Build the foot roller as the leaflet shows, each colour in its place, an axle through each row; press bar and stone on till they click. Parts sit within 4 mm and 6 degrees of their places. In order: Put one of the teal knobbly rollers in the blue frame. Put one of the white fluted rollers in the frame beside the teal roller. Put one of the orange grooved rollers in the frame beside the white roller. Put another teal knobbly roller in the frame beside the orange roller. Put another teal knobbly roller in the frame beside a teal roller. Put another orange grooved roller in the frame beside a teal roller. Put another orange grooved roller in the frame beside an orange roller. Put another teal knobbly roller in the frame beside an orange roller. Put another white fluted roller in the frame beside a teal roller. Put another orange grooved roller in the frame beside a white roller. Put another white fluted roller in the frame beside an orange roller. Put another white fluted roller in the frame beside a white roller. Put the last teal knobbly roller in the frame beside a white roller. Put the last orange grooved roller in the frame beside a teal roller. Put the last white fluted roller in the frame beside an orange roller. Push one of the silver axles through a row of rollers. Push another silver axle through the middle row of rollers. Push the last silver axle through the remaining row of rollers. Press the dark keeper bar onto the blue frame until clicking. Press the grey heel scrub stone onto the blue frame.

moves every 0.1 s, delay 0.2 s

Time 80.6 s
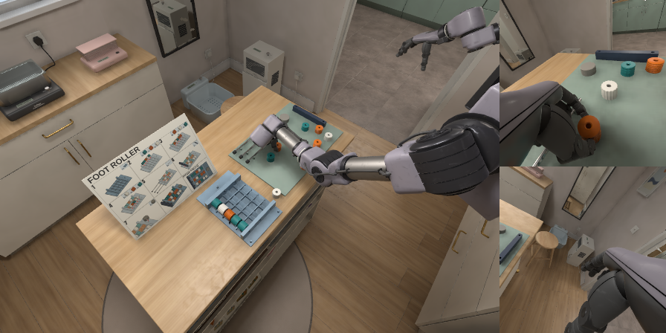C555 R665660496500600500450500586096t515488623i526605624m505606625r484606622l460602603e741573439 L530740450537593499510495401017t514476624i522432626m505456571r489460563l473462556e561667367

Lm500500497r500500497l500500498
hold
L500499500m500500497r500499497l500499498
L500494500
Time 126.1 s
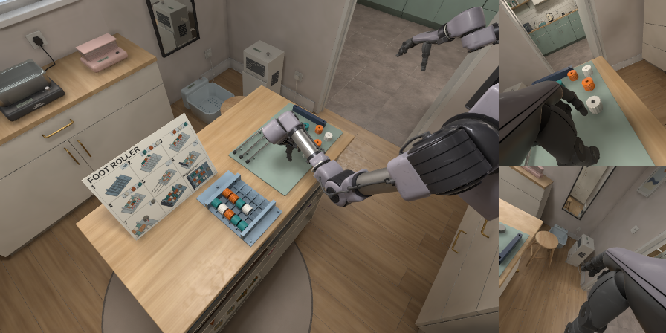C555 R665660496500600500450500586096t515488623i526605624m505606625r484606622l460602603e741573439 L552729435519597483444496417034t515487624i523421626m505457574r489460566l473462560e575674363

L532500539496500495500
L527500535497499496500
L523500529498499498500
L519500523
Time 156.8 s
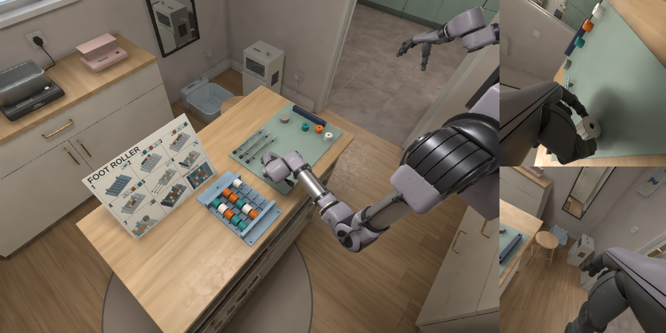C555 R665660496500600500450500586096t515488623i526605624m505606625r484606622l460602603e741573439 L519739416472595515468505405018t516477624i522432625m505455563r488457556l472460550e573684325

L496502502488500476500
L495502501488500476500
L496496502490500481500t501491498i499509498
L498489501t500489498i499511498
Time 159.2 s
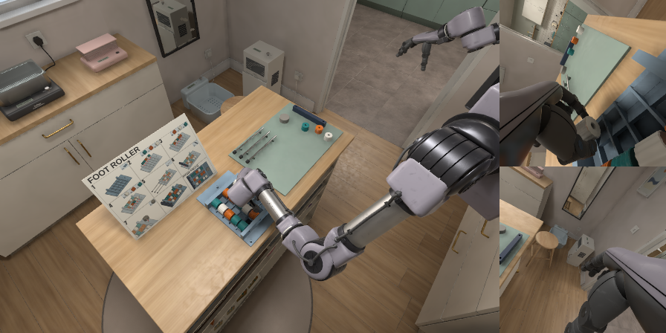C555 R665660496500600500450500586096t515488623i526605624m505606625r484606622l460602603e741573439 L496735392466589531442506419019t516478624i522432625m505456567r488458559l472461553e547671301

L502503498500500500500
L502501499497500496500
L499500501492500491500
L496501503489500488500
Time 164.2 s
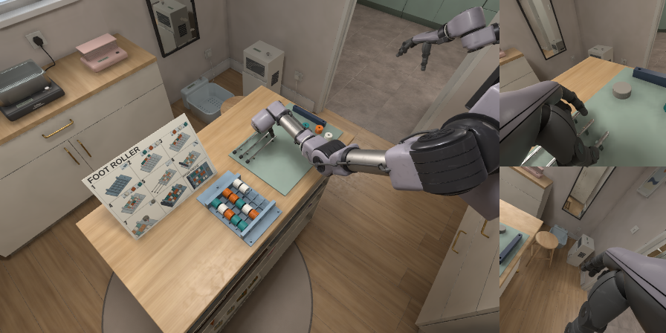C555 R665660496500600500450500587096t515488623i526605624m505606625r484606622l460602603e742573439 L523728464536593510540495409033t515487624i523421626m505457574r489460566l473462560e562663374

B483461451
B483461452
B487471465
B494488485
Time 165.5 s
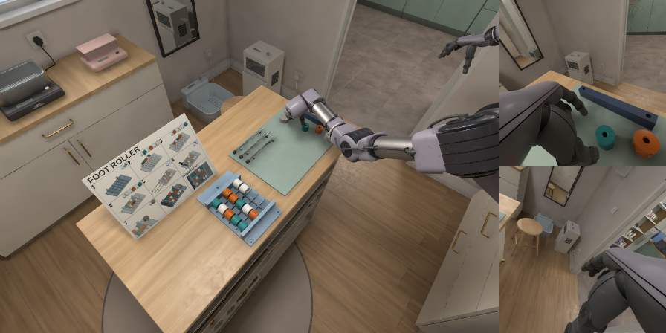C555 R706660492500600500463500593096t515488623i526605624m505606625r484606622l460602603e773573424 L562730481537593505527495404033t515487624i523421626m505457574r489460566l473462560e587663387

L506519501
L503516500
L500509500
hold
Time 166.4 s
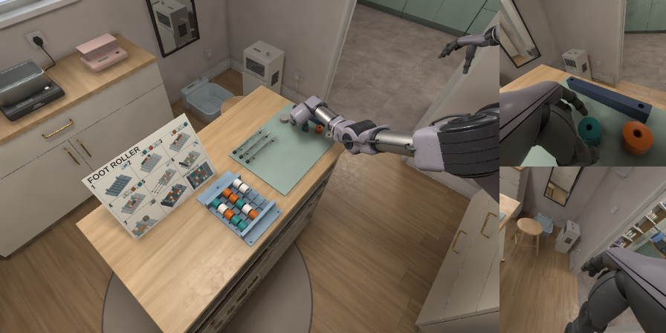C555 R706660492500600500463500593096t515488623i526605624m505606625r484606622l460602603e773573424 L566739482537593505527495404032t515486624i523422626m505457574r489460566l473462560e587659391

Lt500497500i500501500
Lt501496499i500504499m500500499r500500499l500500499
Lt500501500i500502500m500500501r500500501l500501500
Lt500497500i499504500r500500501l500500501
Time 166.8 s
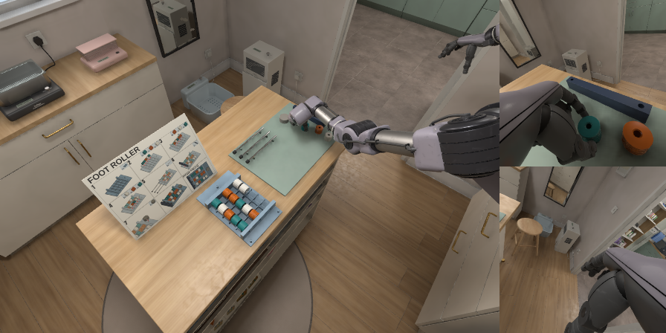C555 R706660492500600500463500593096t515488623i526605624m505606625r484606622l460602603e773573424 L566739482537593505527495404022t515479624i523428625m505457574r489460566l473462559e587659391

Li500499500m500500501l500500501
Lt500496500
Lt501498500i500505499m500500499r500500499l500500499
Lt501495499i499511498m500500497r500500497l500500498
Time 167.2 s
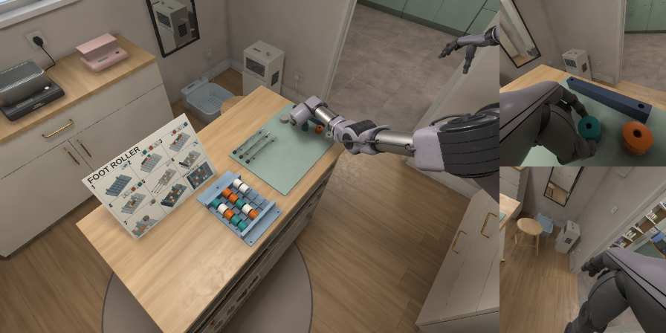C555 R706660492500600500463500593096t515488623i526605624m505606625r484606622l460602603e773573424 L567739482537593505527495404019t515477624i523429625m505457575r489460566l473463560e587659391

Lt501491498i499514497l500500497
Li499511498m500500497r500500497
Lt501488498m500500497r500500497l500500497
Lm500500497r500500497
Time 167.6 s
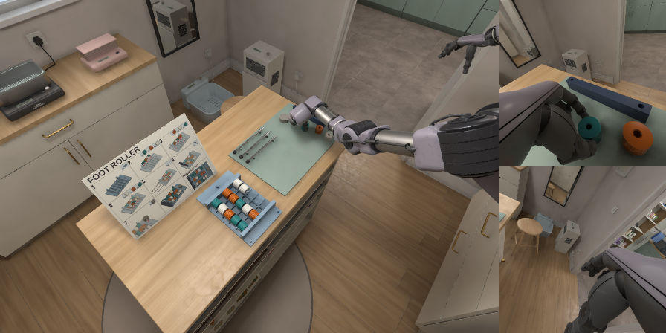C555 R706660492500600500463500593096t515488623i526605624m505606625r484606622l460602603e773573424 L567739482537593505527495404018t515478624i522433625m505457572r489460563l473463557e587659391

Li499510497m500500497r500500497l500500498
Lm500500497r500500497l500500498
L500498500
L500492501m500500497r500499497l500499498
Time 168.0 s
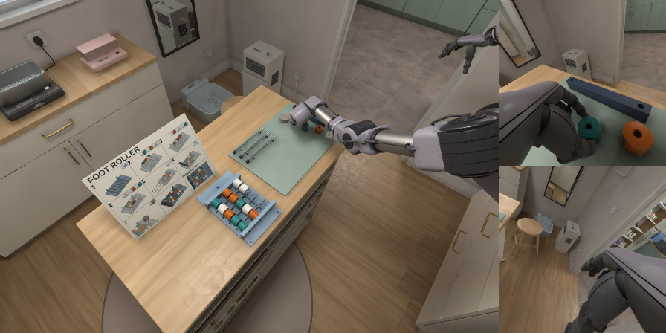C555 R706660492500600500463500593096t515488623i526605624m505606625r484606622l460602603e773573424 L566739482537593505527495404018t514477624i522432625m505456568r489460559l473463554e587659391

L496488494500501504500
L488487482500503511500m500500497l500499498
L479490468500505517500m500499498r500499499
L472489461500507521500
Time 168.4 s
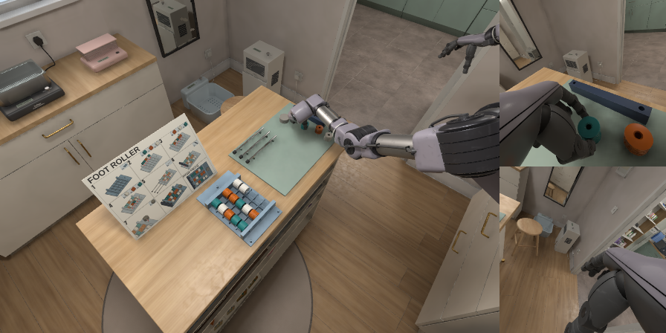C555 R706660492500600500463500593096t515488623i526605624m505606625r484606622l460602603e773573424 L564735479531595504525496403018t514477624i522432625m505456564r488459557l473462552e590666385

L468491455500508525500t503489498m500499499r500499499l500499499
L465494450500508527500
L465498449500508527500
L465501451500508527500
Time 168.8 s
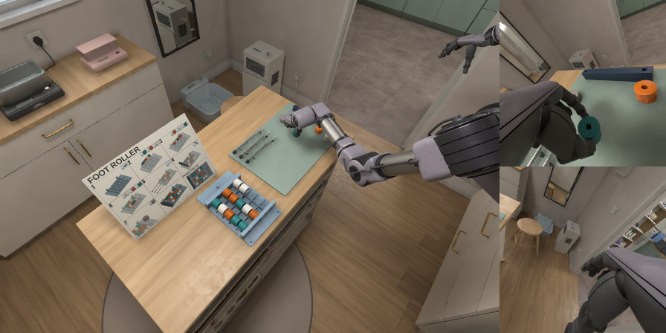C555 R706660492500600500463500593096t515488623i526605624m505606625r484606622l460602603e773573424 L551732462498600503515504401018t515477624i522432625m505455563r488457555l472461551e594677367

L469503457500508524500
L472503461500507522500
L476503466500506519500
L480504471500505516500
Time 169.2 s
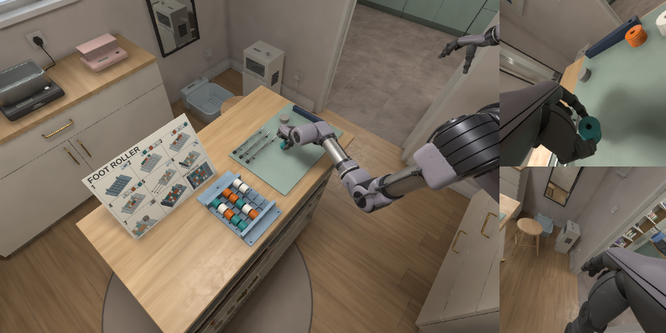C555 R706660492500600500463500593096t515488623i526605624m505606625r484606622l460602603e773573424 L536732443465593506502507400019t515477624i522432625m505455563r488457555l472460551e594683348

L486506481500503511500
L493511490
L501513497
L507512499
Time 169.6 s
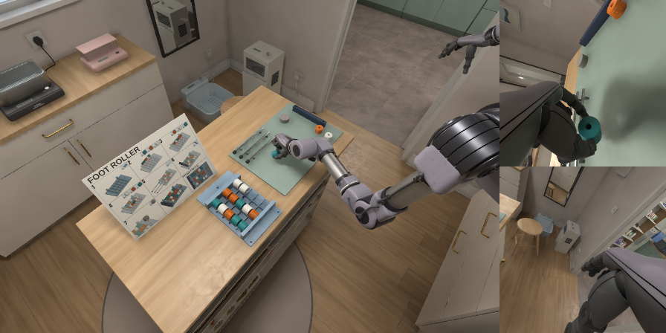C555 R706660492500600500463500593096t515488623i526605624m505606625r484606622l460602603e773573424 L530734435450587508496507400019t515477624i522432625m505455563r488457555l472460551e594684340

L509510499500500497500
L508508498499500491500
L504507498497500485500
L499501500496500479500
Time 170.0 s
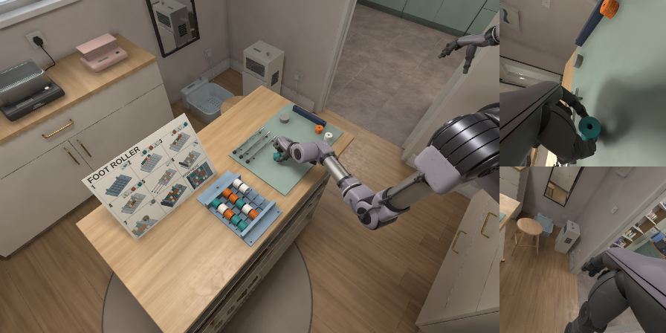C555 R706660492500600500463500593096t515488623i526605624m505606625r484606622l460602603e773573424 L533739434455589507497507400018t515477624i522432625m505455563r488457555l472460551e595684340

L496500501495500475500
L495501501495500474500
L496501501496500474500
L496501500496500473500
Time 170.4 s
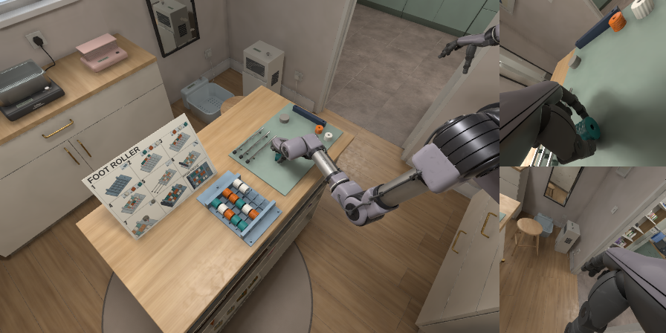C555 R706660492500600500463500593096t515488623i526605624m505606625r484606622l460602603e773573424 L533739434485599502498502400018t515477624i522433625m505455563r488457555l472460551e582681343

L496497500496500478500
L497489501
L497481495500502498500
L492474486502505503500
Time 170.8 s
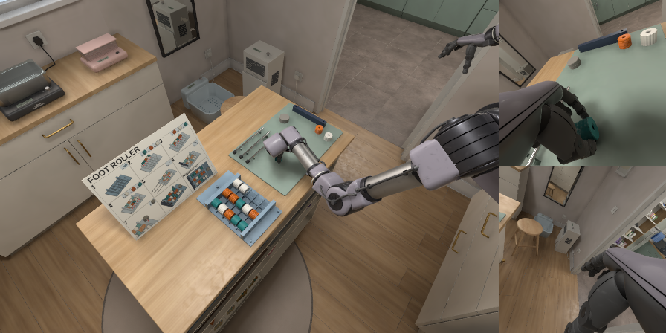C555 R706660492500600500463500593096t515488623i526605624m505606625r484606622l460602603e773573424 L533738434513599497498497400018t515477624i522433625m505455563r488457555l472460551e571677347

L484475474504509507500
L477479462505513510500
L472488453506516512500
L468494448507518513500
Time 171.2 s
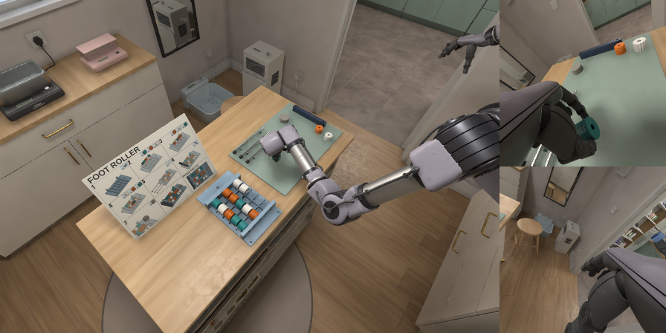C555 R706660492500600500463500593096t515488623i526605624m505606625r484606622l460602603e773573424 L525727422502600502484502401018t515477624i522433625m505455563r488457555l472460551e564675333

L468499446507518514500
L469501447506517513500
L472502454506515511500
L474504459505514510500
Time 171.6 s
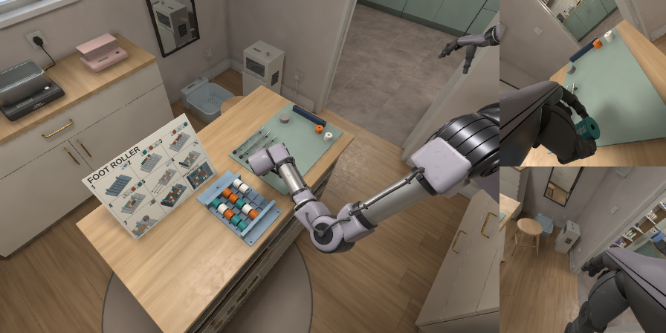C555 R706660492500600500463500593096t515488623i526605624m505606625r484606622l460602603e774573424 L513727403486598511461505408019t515477624i522433625m505455563r488457555l472460551e550661310

L478507464504511509500
L483510472503508506500
L488509481502505503500
L494504491
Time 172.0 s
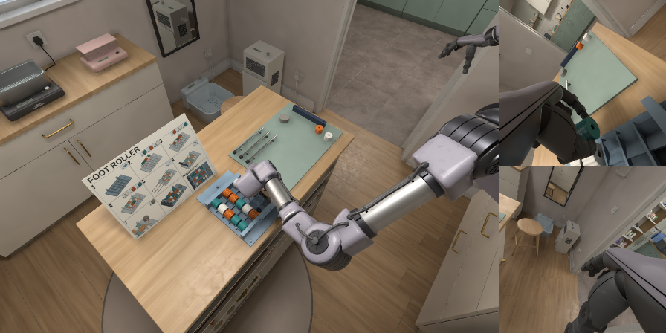C555 R706660492500600500463500593096t515488623i526605624m505606625r484606622l460602603e773573424 L504729389476595520446504416019t515477624i522433625m505455563r488457555l472460551e543649300

L499501498
hold
hold
L501510498503500504500
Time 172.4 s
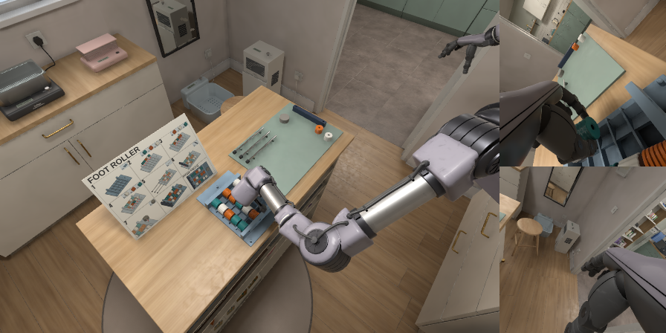C555 R706660492500600500463500593096t515488623i526605624m505606625r484606622l460602603e773573424 L502730386476595522445505417019t515477624i522432625m505455563r488457555l472460551e542648300

L501519497506500508500
L503519496506500507500
L501511499504500504500
L501504498501500501500
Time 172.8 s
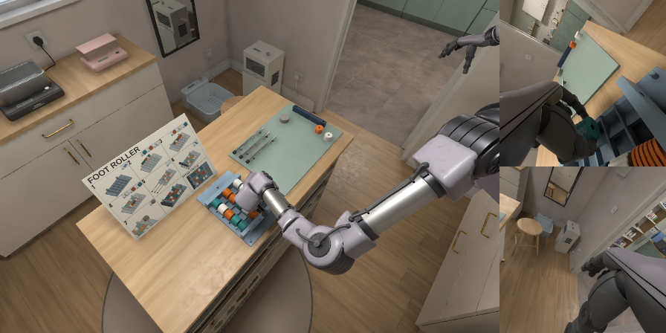C555 R706660492500600500463500593096t515488623i526605624m505606625r484606622l460602603e773573424 L503736386469591527444506417019t515477624i522432625m505455563r488457555l472460551e545651299

L503502498498500498500
L501500500494500493500
L498500502490500489500
L496501504488500487500
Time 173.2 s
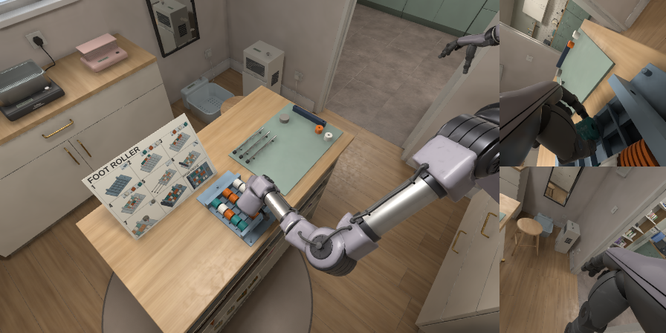C555 R706660492500600500463500593096t515488623i526605624m505606625r484606622l460602603e773573424 L503737385471592525444505417019t515477624i522432625m505455563r488457555l472460551e546652300

L496502504490500489500
L497503503493499493500
L498503502496500496500
Lt501488497l500499500
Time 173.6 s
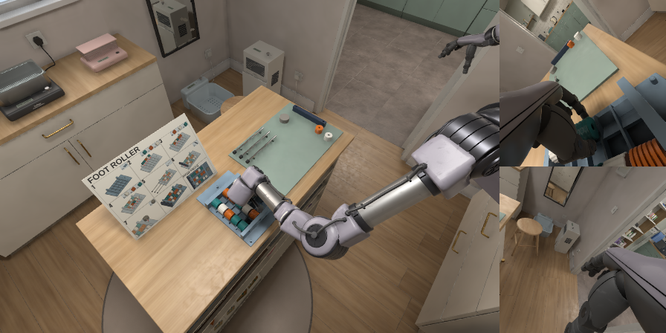C555 R706660492500600500463500593096t515488623i526605624m505606625r484606622l460602603e773573424 L502738386486598512445502416019t515477624i522432625m505455563r488457555l472460551e545657310

hold
hold
hold
hold
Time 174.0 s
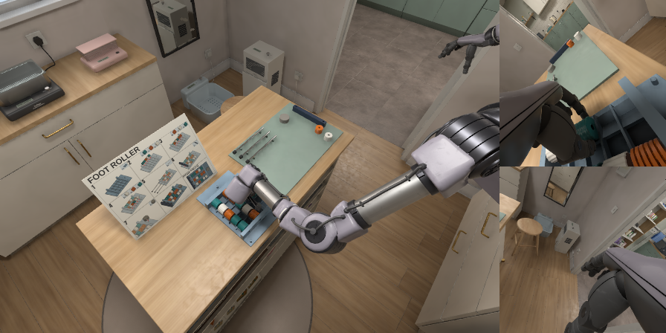C555 R706660492500600500463500593096t515488623i526605624m505606625r484606622l460602603e773573424 L502738386487599511445502416018t514477624i522432625m505455563r488457555l472460551e545657312

hold
L499500499
hold
hold
hold
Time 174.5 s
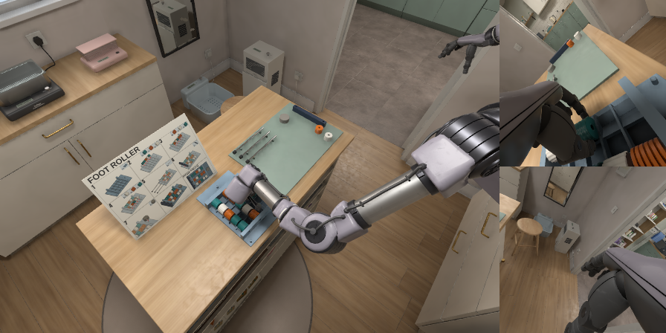C555 R706660492500600500463500593096t515488623i526605624m505606625r484606622l460602603e773573424 L502738386487599511445502416018t514477624i522432625m505455563r488457555l472460551e545657312

Lt502492498i499507498
Lt501497500i500503500
Lt500501500i500499500
hold
Lt500501500
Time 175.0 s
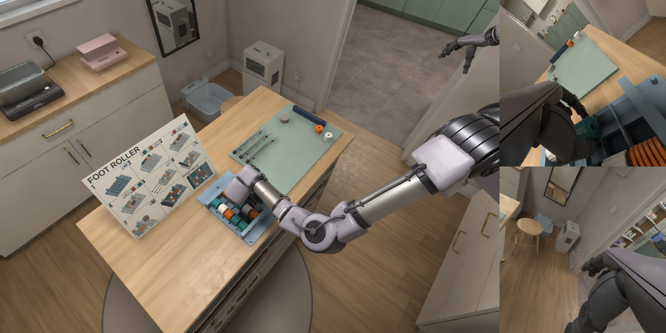C555 R706660492500600500463500593096t515488623i526605624m505606625r484606622l460602603e773573424 L502738386487599511445502416020t514478624i522431626m505455563r488457555l472460551e545657312

Lt500501500i500499500
Lt500503500i500497500
Lt501506500i501493500m500501503r500501503l500501502
Lt501507500i501492500m500501506r500501505l501502505
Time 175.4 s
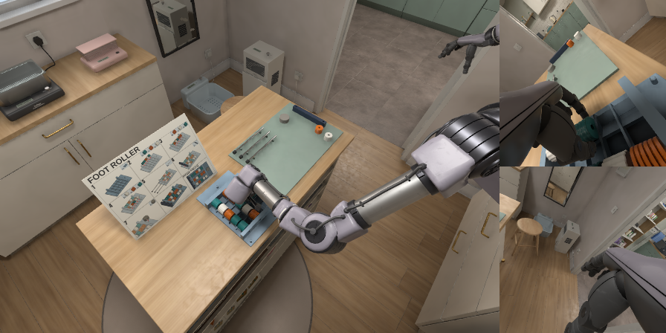C555 R706660492500600500463500593096t515488623i526605624m505606625r484606622l460602603e773573424 L502738386487599511445502416022t514480624i523429625m505455563r488457555l472460551e545657312

Li501494500r500501505l501503506
Lm500500506r500501506l500502505
Lm500500506r500501505l500500504
Li500499500r500501504
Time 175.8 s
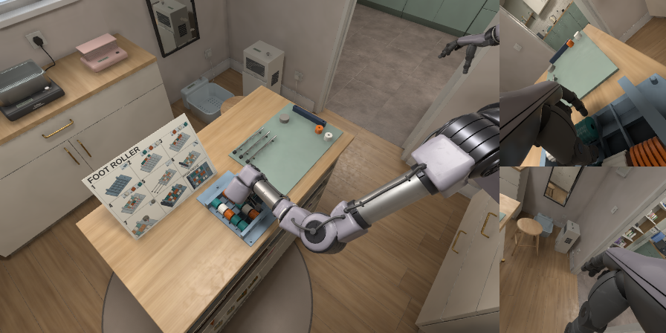C555 R706660492500600500463500593096t515488623i526605624m505606625r484606622l460602603e773573424 L502738386487599511445502416032t515486624i523422625m505456569r489459561l473463557e545657312

hold
L500498501m500500501r500500501
L503488504500499500500r500500501
L507478509499498499500
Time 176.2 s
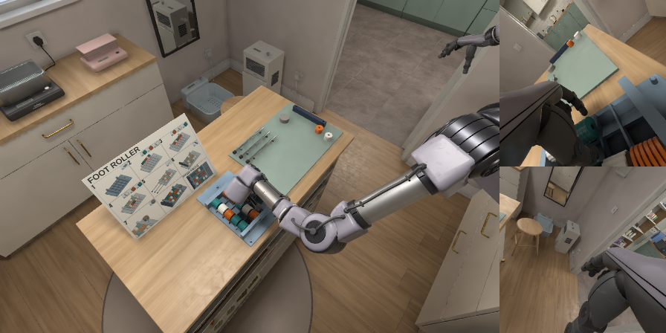C555 R706660492500600500463500593096t515488623i526605624m505606625r484606622l460602603e773573424 L502738386487599511445502416033t515487624i523421625m505456574r489460565l473462559e545657311

L516477520499495497500
L525483533499492494500
L534491542498489492500
L538495547498487492500
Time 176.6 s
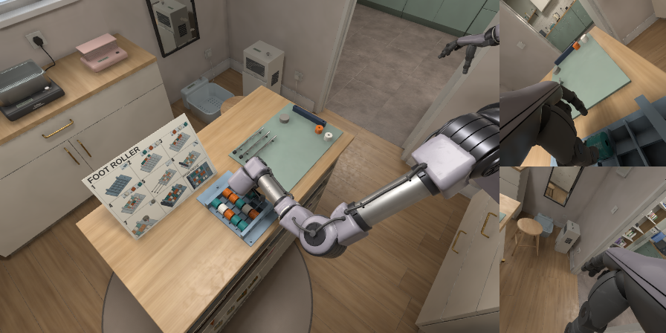C555 R706660492500600500463500593096t515488623i526605624m505606625r484606622l460602603e773573424 L508730394491599509451503413033t515487624i523421625m505456574r489460566l473462559e545657310

L540498550497486492500
L541499552497486491500
L540499551498486491500
L540500549498486491500
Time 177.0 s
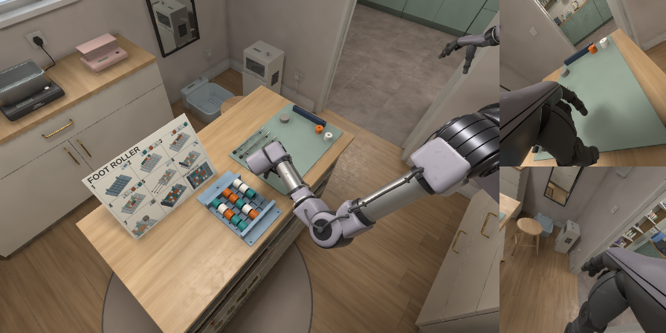C555 R706660492500600500463500593096t515488623i526605624m505606625r484606622l460602603e773573424 L526729417503600504471505404033t515487624i523421625m505456574r489460566l473462559e557670323

L541501551497486491500
L540500551497487492500
L540500551497487492500
L540500549498486491500
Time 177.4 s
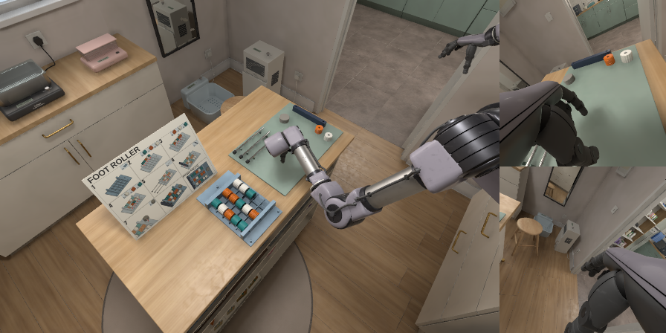C555 R706660492500600500463500593096t515488623i526605624m505606625r484606622l460602603e773573424 L541729435514599502489503401033t515487624i523421625m505456574r489460566l473462559e573678342

L540500549498486491500
L540500549498486492500
L536500546498488493500
L534501542498489493500
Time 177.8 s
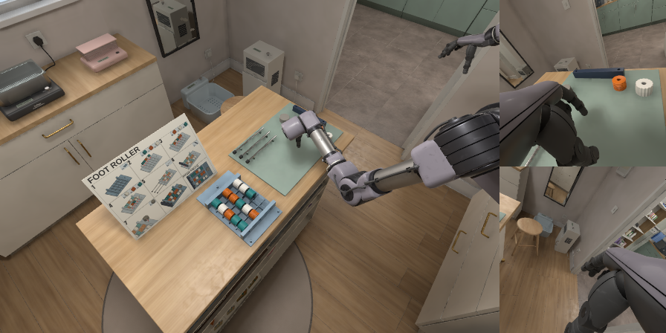C555 R706660492500600500463500593096t515488623i526605624m505606625r484606622l460602603e773573424 L558729455526596503509500400033t515487624i523421625m505456574r489460566l473462559e587678361

L530501538498490494500
L527500533498491495500
L522500527499493496500
L519500522499495497500
